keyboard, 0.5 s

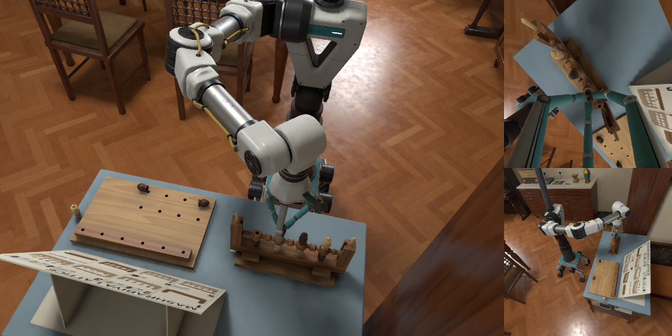R 108 793 475, 0 100 -1, -98 0 -21, 9, tips 0 -10 199, 12 7 199, -8 5 198. Base. Camera 1758, 4 77 63, 100 -5 0

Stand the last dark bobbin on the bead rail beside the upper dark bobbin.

> f2 x9 thumb 1 0 0 index 0 -1 0
